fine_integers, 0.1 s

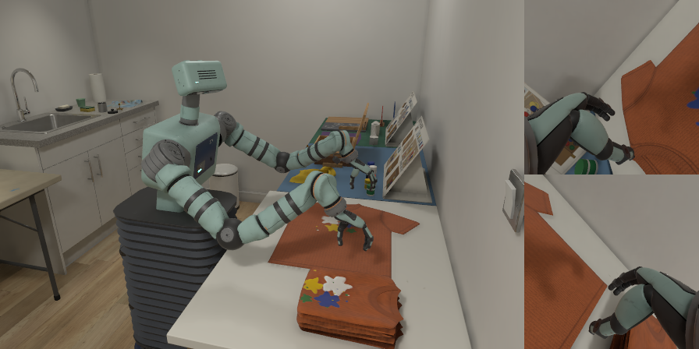R 663 -217 94, 0 0 -100, 100 -1 0, 56, tips 13 5 105, 18 74 106, 3 74 105. L 664 219 94, -1 0 -100, -100 1 1, 57, tips 13 -5 105, 18 -74 106, 4 -74 105. Base. Camera 707 -1239 690, -27 90 -35, 96 28 -3
66266,-21698,9433,-22273,-22101,32,5646,1267,508,10471,1766,7398,10567,348,7429,10530,66403,21909,9365,22059,-22263,-128,5682,1285,-461,10463,1764,-7418,10559,356,-7389,10525,0,0,0

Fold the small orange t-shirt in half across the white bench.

66201,-21597,7787,-22271,-22109,42,5686,1282,474,10470,1763,7366,10563,348,7387,10528,66410,21924,7684,22114,-22315,-129,5738,1297,-427,10462,1763,-7491,10558,354,-7406,10526,2,5,1
